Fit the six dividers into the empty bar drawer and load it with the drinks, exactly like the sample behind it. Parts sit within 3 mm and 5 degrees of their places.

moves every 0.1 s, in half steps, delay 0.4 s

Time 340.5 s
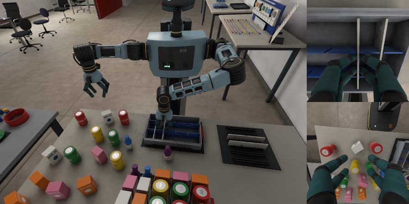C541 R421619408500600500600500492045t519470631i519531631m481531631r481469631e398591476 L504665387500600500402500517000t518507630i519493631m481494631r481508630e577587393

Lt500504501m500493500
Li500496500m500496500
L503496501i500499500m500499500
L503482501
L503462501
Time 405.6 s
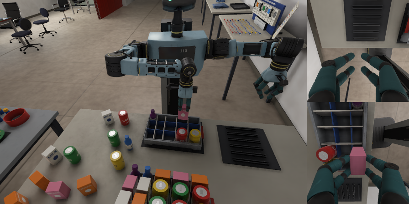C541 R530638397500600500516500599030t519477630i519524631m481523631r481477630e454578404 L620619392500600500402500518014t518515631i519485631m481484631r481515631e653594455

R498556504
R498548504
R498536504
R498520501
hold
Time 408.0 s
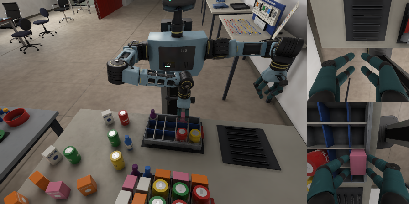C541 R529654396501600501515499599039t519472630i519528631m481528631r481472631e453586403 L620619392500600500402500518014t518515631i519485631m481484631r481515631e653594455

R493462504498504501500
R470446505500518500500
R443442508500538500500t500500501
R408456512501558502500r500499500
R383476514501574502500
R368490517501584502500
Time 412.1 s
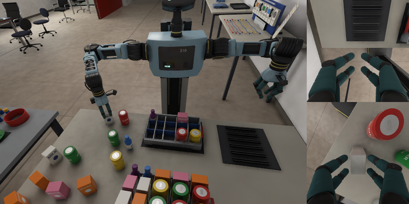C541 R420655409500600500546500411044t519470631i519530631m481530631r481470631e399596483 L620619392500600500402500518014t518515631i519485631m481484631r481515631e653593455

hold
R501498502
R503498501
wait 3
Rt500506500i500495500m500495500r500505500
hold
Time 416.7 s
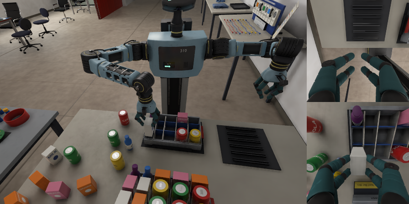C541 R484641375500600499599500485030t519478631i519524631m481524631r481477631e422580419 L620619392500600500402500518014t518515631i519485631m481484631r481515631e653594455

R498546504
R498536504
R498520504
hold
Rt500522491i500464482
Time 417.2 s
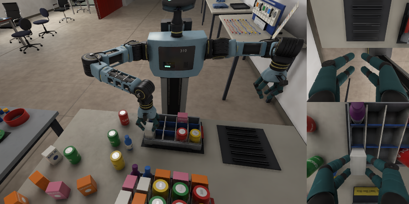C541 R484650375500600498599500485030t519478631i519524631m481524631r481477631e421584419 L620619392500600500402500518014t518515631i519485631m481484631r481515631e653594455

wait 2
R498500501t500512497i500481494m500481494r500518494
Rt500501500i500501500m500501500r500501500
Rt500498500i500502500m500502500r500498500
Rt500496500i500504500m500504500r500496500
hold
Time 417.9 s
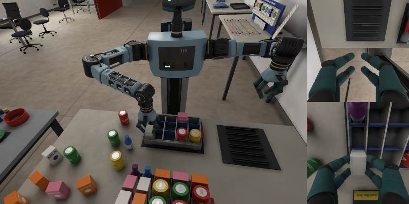C541 R484654375500600498599500485030t519478631i519524631m481524631r481477631e421585418 L620619392500600500402500518014t518515631i519485631m481484631r481515631e653594455

hold
Rt500498500
Rt500498500r500499500
R498490501r500499500
R498474501t500499500
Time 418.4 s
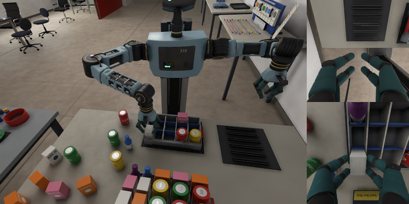C541 R484654375500600498599500485039t519474631i519529631m481528631r481473631e421585418 L620619392500600500402500518014t518515631i519485631m481484631r481515631e653594455

R488456496m500501500
R467440483
R438446464503502501500
R408464443
R389484431e484500515
R386496431503502501500e487500513
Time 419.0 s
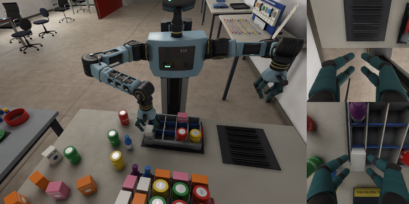C541 R483650374500600498599500485042t519471631i519529631m481529631r481472631e421584419 L620619392500600500402500518014t518515631i519485631m481484631r481515631e653594455

R401504443
R428512459
R456514476498502501500
hold
hold
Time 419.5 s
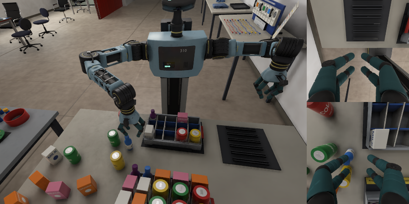C541 R464644362500600500599500484042t519471631i519529631m481529631r481472631e417583423 L620619392500600500402500518014t518515631i519485631m481484631r481515631e653594455

hold
hold
Rt500505500i500495500m500495500r500505500
hold
Rt500505500i500495500m500495500r500505500
Ri500496499m500497499
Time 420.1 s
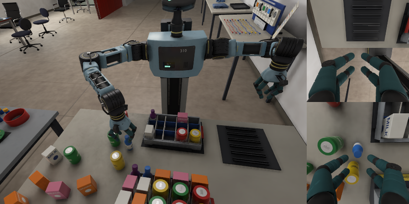C541 R457646358500600500599500483042t519471631i519529631m481529631r481472631e417584423 L620619392500600500402500518014t518515631i519485631m481484631r481515631e653594455

Rt500509498i500486496m500487496r500513496
Rt500503499i500495499m500495499r500505499
R498508501t500508498i500488497m500488497r500512497
R498522501t500496501i500505502m500505502r500495502
R498532501
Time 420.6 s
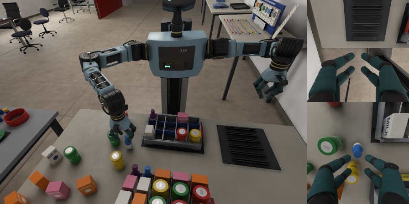C541 R457646358500600500599500483029t519477631i519523631m481523631r481477631e417584423 L620619392500600500402500518014t518515631i519485631m481484631r481515631e653594455

R499536503
R499528503
R499516503
hold
hold
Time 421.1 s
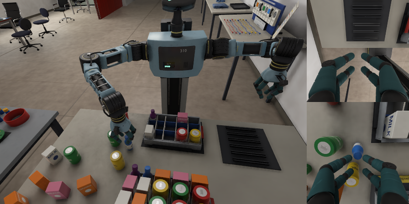C541 R457649358500600500599500483024t519479631i519520631m481520630r481481631e417585423 L620619392500600500402500518014t518515631i519485631m481484631r481515631e653594455

hold
Rt500504500i500495500m500495500r500505500
hold
Rt500504500i500495500r500505500
Rt500504500i500495500m500495500r500505500
Rt500504500i500495500r500505500
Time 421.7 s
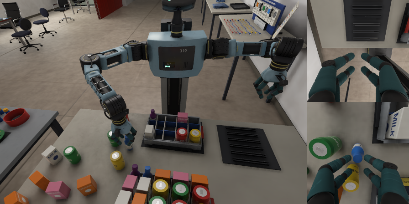C541 R457652358500600500599500483027t519478631i519521631m481522631r481479631e417587423 L620619392500600500402500518014t518515631i519485631m481484631r481515631e653594455

Rt500499500i500500499m500495500r500505500
Ri500500499m500495500r500505500
Rm500495500r500505500
Rm500495500r500505500
Rm500495500r500505500
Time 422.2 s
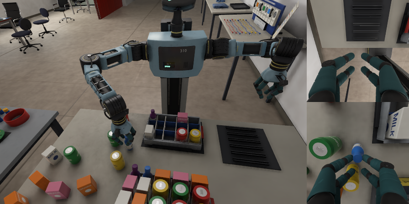C541 R457652358500600500599500483018t519483631i519517632m481515631r481486631e417587423 L620619392500600500402500518014t518515631i519485631m481484631r481515631e653594455

Rm500495500r500504500
Rt500501500i500499500m500499500r500501500
Rt500507498i500489496m500491495r500510495
Rt500513495i500480492m500482490r500519489
R499496503t500516494i500476489m500478487r500523486
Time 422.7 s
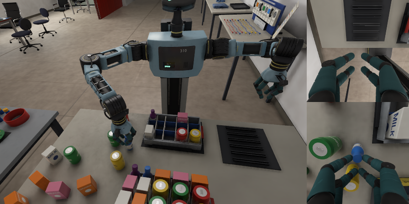C541 R457652358500600500599500483020t519481631i519517631m481508631r481493631e417587423 L620619392500600500402500518014t518515631i519485631m481484631r481515631e653594455

R499482503t500515494
R499462503
R504432507
R511404514
R530386531e503454505
R548382548
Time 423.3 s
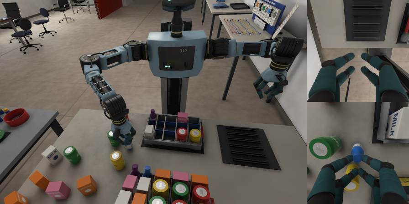C541 R457652358500600500599500483015t519484630i519515630m481506630r481495630e417587423 L620619392500600500402500518014t518515631i519485631m481484631r481515631e653594455

R573400569
R590424584
R604454597
R608476604e518474491
R611490605
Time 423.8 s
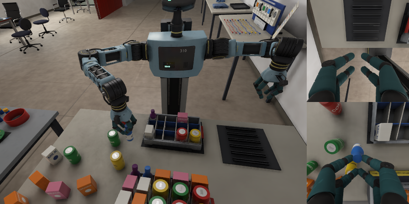C541 R461633361500600499599500483015t519484630i519515630m481506630r481495630e416580424 L620619392500600500402500518014t518515631i519485631m481484631r481515631e653594455

R609496606
R601498597
R586500585
R565500563
R543502544
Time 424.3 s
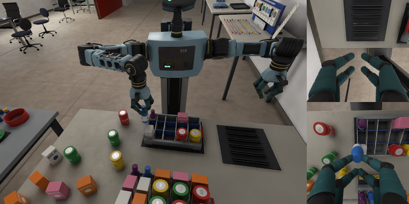C541 R481623380499600499599500483015t519484630i519515630m481506630r481495630e419574424 L620619392500600500402500518014t518515631i519485631m481484631r481515631e653594455

R524500525
R509500513
hold
hold
hold
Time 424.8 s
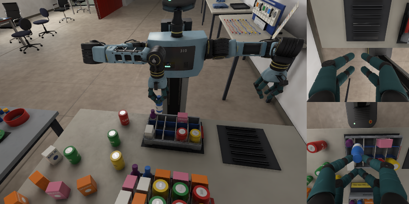C541 R498623395499600499599501483015t519484630i519515630m481506630r481495630e425570419 L620619392500600500402500518014t518515631i519485631m481484631r481515631e653594455

R498514501
R498528501499500498500e499506498
R498548501
R498558501
R498566504
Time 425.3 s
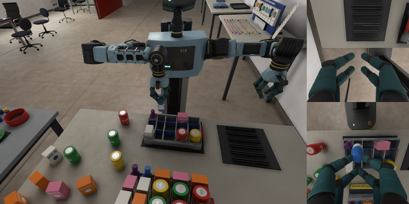C541 R500623397500600500599500483015t519484630i519515630m481506630r481495630e426570419 L620619392500600500402500518014t518515631i519485631m481484631r481515631e653594455

R498566504
R499564503
R499562503
R499562503
R497558502e501518494
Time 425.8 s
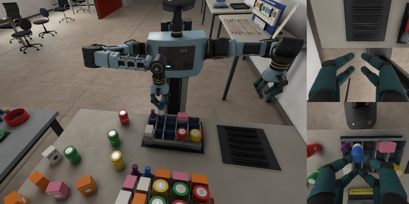C541 R500634397500600500599500483015t519484630i519515630m481506630r481495630e426573418 L620619392500600500402500518014t518515631i519485631m481484631r481515631e653594455

R497548502
R497536502
R499520503
hold
hold
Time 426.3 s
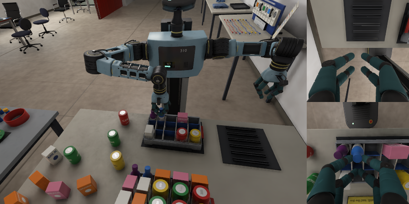C541 R500647397500600500599500483015t519484630i519515630m481506630r481495630e426579416 L620619392500600500402500518014t518515631i519485631m481484631r481515631e653594455

hold
R497502502t500507497i500488495m500489494r500511494
Rt500500501i500501500m500501500r500501500
Rt500498500i500502500m500502500r500498500
Rt500496500i500504500m500504500r500496500
Rt500494500i500506500m500511500r500488500
Rt500494500m500511500r500487500
Rt500499500i500502500m500509500r500489500
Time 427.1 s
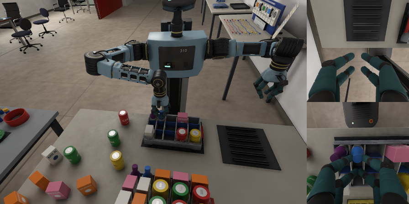C541 R500651397501600500599499483016t519483630i519516631m481507630r481495630e426581415 L620619392500600500402500518014t518515631i519485631m481484631r481515631e653594455

Rt500502500
R499490503m500503500
R499474503
R488450503
R467430507
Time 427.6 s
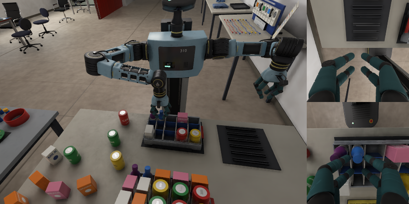C541 R499651397501600500599499483029t519477630i519522631m481518631r481482631e426581415 L620619392500600500402500518014t518515631i519485631m481484631r481515631e653594455

R432434513
R393456522
R362480525e402512614
R348494530501500502500
R343498530
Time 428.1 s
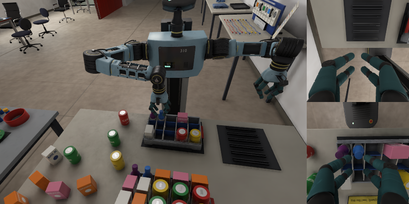C541 R498644397501600499599499483026t519479631i519521631m481521631r481479631e424578417 L620620392500600500402500518014t518515631i519485631m481484631r481515631e653594455

R346500531
R352506529502500503500
R364516529
R391528523
R430540517
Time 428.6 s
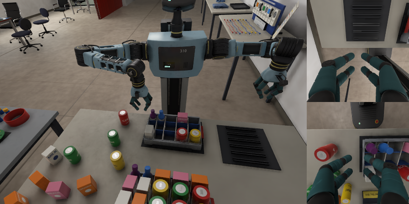C541 R472639401501600499599498483026t519479631i519521631m481521631r481479631e405581441 L620619392500600500402500518014t518515631i519485631m481484631r481515631e653594455

R465538508
R486526504
hold
hold
hold
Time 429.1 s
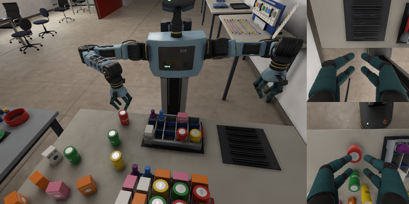C541 R446642406501600500599499483026t519479631i519521631m481521631r481479631e398590466 L620619392500600500402500518014t518515631i519485631m481484631r481515631e653594455

Rt500493500i500507500m500507500r500493500
Rt500488500i500511500m500511500r500488500
hold
hold
hold
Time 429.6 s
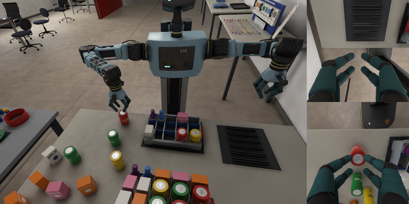C541 R445646407500600500599500483026t519479631i519522631m481521631r481479631e398591467 L620619392500600500402500518014t518515631i519485631m481484631r481515631e653594455

hold
R501502502
R501512502
R499524503
R499538503
R499548503
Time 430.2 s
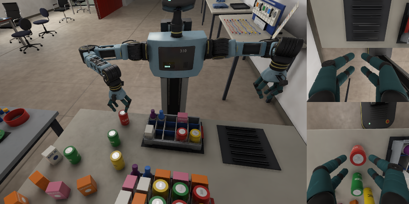C541 R445646407500600500599500483048t519467630i519532631m481532631r481468631e398591467 L620619392500600500402500518014t518515631i519485631m481484631r481515631e653594455

R499544503
R499534503
R499518503
hold
R501502502
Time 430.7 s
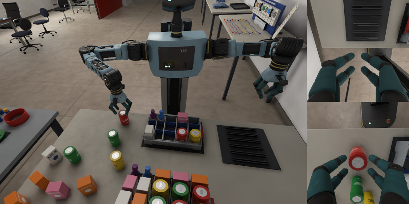C541 R445652407500600500599500483049t519467630i519532631m481532631r481468631e398592467 L620619392500600500402500518014t518515631i519485631m481484631r481515631e653594455

hold
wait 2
Rt500504500i500495500m500495500r500505500
hold
Rt500505500
Rt500504500i500496500m500496500r500504500
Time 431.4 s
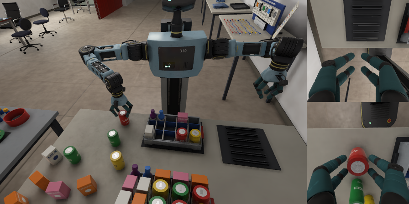C541 R445656407500600500599500483049t519467630i519532631m481532631r481468631e398592466 L620619392500600500402500518014t518515631i519485631m481484631r481515631e653594455

Rt500504500i500496500m500496500r500504500
Rt500504500i500496500m500496500r500504500
Rt500504500i500496500m500499500r500504500
Ri500495499m500495499r500505499
Rt500511497i500481494m500481494r500519494
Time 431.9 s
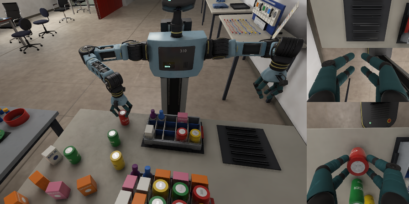C541 R445656407500600500599500483037t519473631i519527631m481527631r481473631e398592466 L620619392500600500402500518014t518515631i519485631m481484631r481515631e653594455

Rt500519493i500470487m500469487r500530487
R499490503t500515495i500476491m500475491r500524491
R499472503m500477491
R503442501
R511412498
R529388493t499515495i500475490m500475490r500525490
R555376489t499517494i500472488m500472488r500528488e509458440
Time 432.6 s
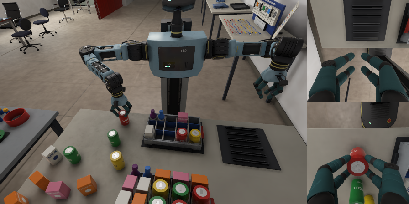C541 R445656407500600500599500483029t519477630i519523630m481523630r481477630e398592467 L620619392500600500402500518014t518515631i519485631m481484631r481515631e653594455

R585386481t499519493i500469486m500469486r500531486e518440407
R613408472t500520492i500468485m500468485r500533485e534428380
R633438466e552430364
R645466463e571436359
R652484463e587442362
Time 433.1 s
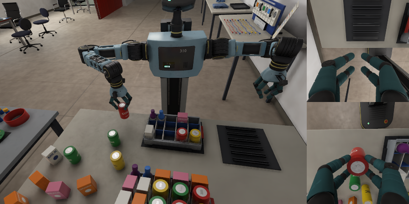C541 R449638406500600499599500483029t519477630i519523630m481523630r481477630e398589463 L620619392500600500402500518014t518515631i519485631m481484631r481515631e653594455

R655494464e600452371
R657498463e614458381
R657500463e624468393
R656500461e632476405
R654500462e638486418
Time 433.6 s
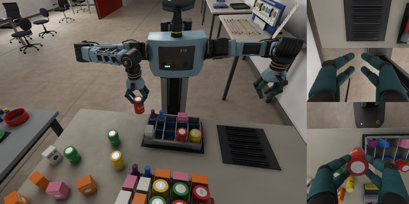C541 R475625398499600500599501483028t520478630i519522630m481523630r481477630e409575436 L620619392500600500402500518014t518515631i519485631m481484631r481515631e653594455

R655500464e642492432
R655500464e646500446
R649500465e646504460
R640500466e638508475
R614508474e617510486
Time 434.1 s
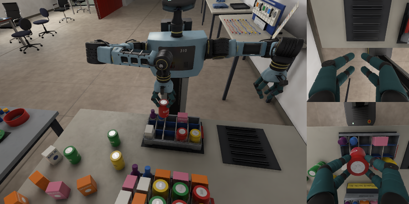C541 R507625390499600501599501483028t520478630i519522630m481523630r481477630e435568414 L620619392500600500402500518014t518515631i519485631m481484631r481515631e653593455

R579522482
R544528491
hold
hold
hold
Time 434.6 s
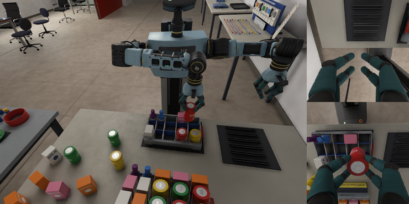C541 R537626382499600501599501483028t520478630i519522630m481523630r481477630e464569405 L621620392500600500402500518014t518515631i519485631m481484631r481515631e653594455

hold
R499516503499500498500
R498534501
R497554502497500499500
R497564502i501468484m501468484r501533484
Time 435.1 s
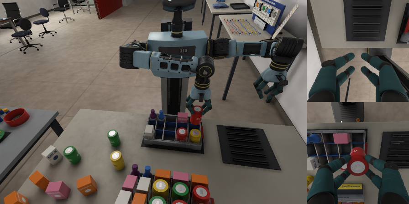C541 R543629380500600500599500483028t520478630i519522630m481523630r481477630e470571405 L620619392500600500402500518014t518515631i519485631m481484631r481515631e653594455

R498568504
R498568504e506526494
R498568504
R497564502
R499554503
